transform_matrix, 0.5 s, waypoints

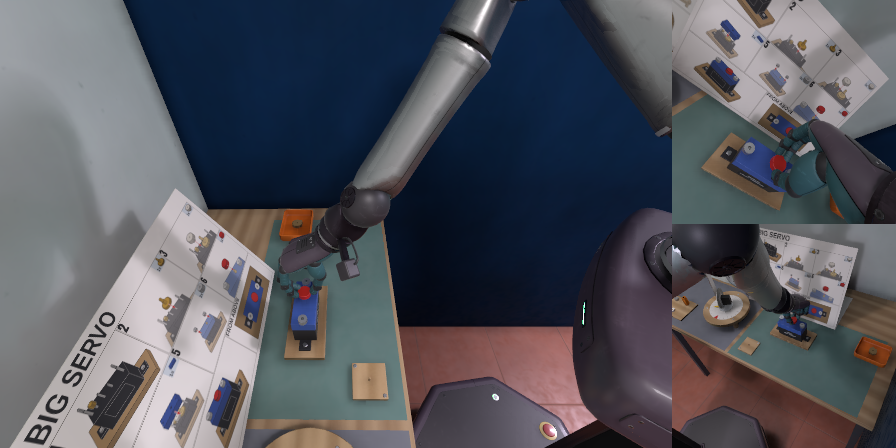R 534 148 104, 0 0 -100, 80 60 0, 18, tips 15 30 124, 24 64 126, 7 62 125, -11 42 56, -22 42 51. Base. Camera 257 384 616, 46 -57 -69, -79 -61 -3
matrix: -0.598 0.802 -0.003 0.534 0.802 0.598 -0.001 0.148 0.000 -0.003 -1.000 0.104; gripper: 0.018; thumb: 0.015 0.030 0.124; index: 0.024 0.064 0.126; middle: 0.007 0.062 0.125; ring: -0.011 0.042 0.056; little: -0.022 0.042 0.051
base: 0.000 0.000 0.000

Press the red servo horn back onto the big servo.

matrix: -0.597 0.802 -0.003 0.534 0.802 0.597 -0.002 0.148 0.000 -0.003 -1.000 0.093; gripper: 0.004; thumb: 0.016 0.044 0.121; index: 0.022 0.057 0.124; middle: 0.006 0.055 0.122; ring: -0.011 0.043 0.056; little: -0.021 0.041 0.052
